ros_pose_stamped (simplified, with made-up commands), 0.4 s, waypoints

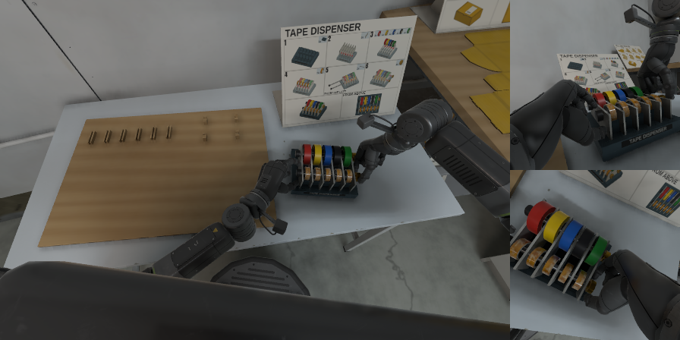R 418 -241 64, -50 12 -86, 87 4 -50, 18, tips 15 23 124, 15 69 125, 7 43 69, -10 41 61, -21 39 55. L 403 -68 62, 51 -65 -57, -76 -3 -65, 24, tips 14 -19 124, 15 -72 125, 7 -43 71, -10 -41 63, -22 -40 56. Base. Head 7 58. Camera 77 7 622, 50 7 -87, 12 -99 -1
right_pose: {position: {x: 0.4180, y: -0.2408, z: 0.0644}, orientation: {x: -0.679, y: -0.685, z: 0.137, w: 0.227}}
right_gripper: {position: 0.0181}
right_thumb: {thumb_x: 0.0148, thumb_y: 0.0230, thumb_z: 0.1240}
right_index: {index_x: 0.0153, index_y: 0.0692, index_z: 0.1252}
right_middle: {middle_x: 0.0069, middle_y: 0.0429, middle_z: 0.0690}
right_ring: {ring_x: -0.0099, ring_y: 0.0406, ring_z: 0.0609}
right_little: {little_x: -0.0213, little_y: 0.0394, little_z: 0.0553}
left_pose: {position: {x: 0.4029, y: -0.0680, z: 0.0624}, orientation: {x: -0.547, y: 0.696, z: -0.465, w: 0.000}}
left_gripper: {position: 0.0241}
left_thumb: {thumb_x: 0.0145, thumb_y: -0.0185, thumb_z: 0.1243}
left_index: {index_x: 0.0150, index_y: -0.0719, index_z: 0.1255}
left_middle: {middle_x: 0.0066, middle_y: -0.0433, middle_z: 0.0705}
left_ring: {ring_x: -0.0098, ring_y: -0.0406, ring_z: 0.0630}
left_little: {little_x: -0.0217, little_y: -0.0395, little_z: 0.0556}
base: {forward: 0.0000, left: 0.0000, turn_left: 0.000}
head: {pan: 0.125, tilt: 1.009}

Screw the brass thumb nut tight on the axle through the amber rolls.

right_pose: {position: {x: 0.4179, y: -0.2409, z: 0.0642}, orientation: {x: -0.679, y: -0.685, z: 0.136, w: 0.227}}
right_gripper: {position: 0.0193}
right_thumb: {thumb_x: 0.0144, thumb_y: 0.0229, thumb_z: 0.1240}
right_index: {index_x: 0.0153, index_y: 0.0696, index_z: 0.1252}
right_middle: {middle_x: 0.0061, middle_y: 0.0433, middle_z: 0.0729}
right_ring: {ring_x: -0.0099, ring_y: 0.0405, ring_z: 0.0646}
right_little: {little_x: -0.0213, little_y: 0.0393, little_z: 0.0583}
left_pose: {position: {x: 0.4031, y: -0.0677, z: 0.0621}, orientation: {x: -0.547, y: 0.696, z: -0.465, w: 0.001}}
left_gripper: {position: 0.0204}
left_thumb: {thumb_x: 0.0155, thumb_y: -0.0225, thumb_z: 0.1243}
left_index: {index_x: 0.0149, index_y: -0.0714, index_z: 0.1255}
left_middle: {middle_x: 0.0066, middle_y: -0.0435, middle_z: 0.0742}
left_ring: {ring_x: -0.0098, ring_y: -0.0404, ring_z: 0.0660}
left_little: {little_x: -0.0207, little_y: -0.0385, little_z: 0.0586}
base: {forward: -0.0001, left: 0.0000, turn_left: 0.000}
head: {pan: 0.122, tilt: 1.008}
